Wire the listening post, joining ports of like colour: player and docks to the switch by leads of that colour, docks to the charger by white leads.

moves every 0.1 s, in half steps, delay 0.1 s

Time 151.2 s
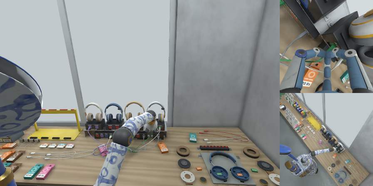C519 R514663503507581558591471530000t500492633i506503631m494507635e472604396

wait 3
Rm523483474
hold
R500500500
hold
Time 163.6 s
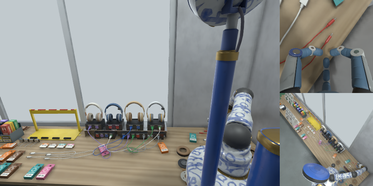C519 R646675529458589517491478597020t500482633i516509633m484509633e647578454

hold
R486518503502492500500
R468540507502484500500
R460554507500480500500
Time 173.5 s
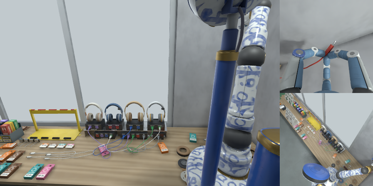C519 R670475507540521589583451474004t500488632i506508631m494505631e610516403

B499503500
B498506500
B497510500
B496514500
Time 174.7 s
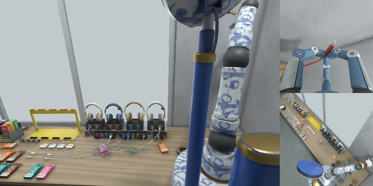C519 R651475502540521589583451474004t500488632i506508631m494505631e591516398

B488539499
B488541500
B487543500
B486545500
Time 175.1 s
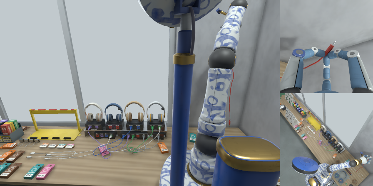C519 R635475498540521589583451474004t500488632i506508631m494505631e575516394

B486546499
B486547499
B485548500
B485550500
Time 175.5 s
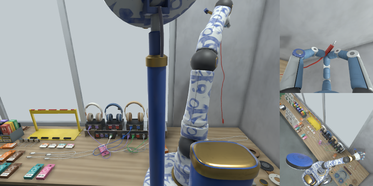C519 R616475493540521589583451474004t500488632i506508631m494505631e555516389

B485551500
B485551499
B484551499
B484551499
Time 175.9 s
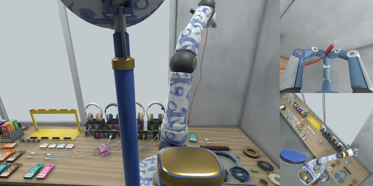C519 R594475488540521589583451474004t500488632i506508631m494505631e534516384

B485551500
B485551500
B485551500
B485550499
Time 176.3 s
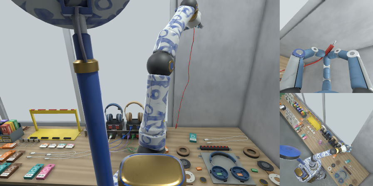C519 R570475482540521589583451474004t500488632i506508631m494505631e507516378

B485549499
B485547500
B486546500
B487545500
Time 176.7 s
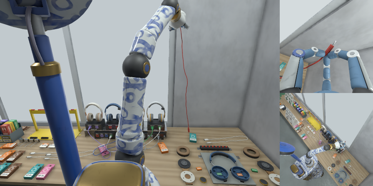C519 R553475478541521589583451474004t500488632i506508631m494505631e492516374

B487543499
B488540500
B488538500
B489536500
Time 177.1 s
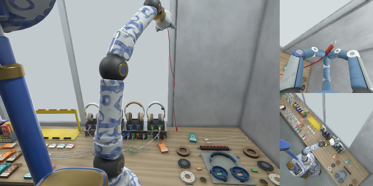C519 R534475473541521589583451473004t500488632i506508631m494505631e473516369

B490534499
B491531499
B491529500
B492526500
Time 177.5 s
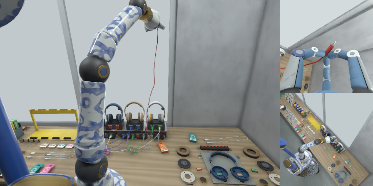C519 R519475469541521589583451473004t500488632i506508631m494505631e456516365

B493523500
B494520500
B495517500
B496513500
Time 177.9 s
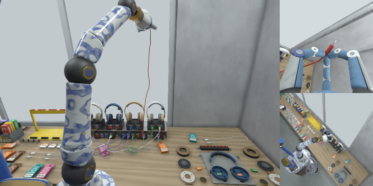C519 R510475467541521589583451473004t500488632i506508631m494505631e449516364

B497510500
B498507500
hold
hold
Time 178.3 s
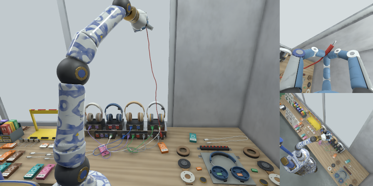C519 R506475466541521589583451473004t500488632i506508631m494505631e444516363

hold
hold
hold
hold
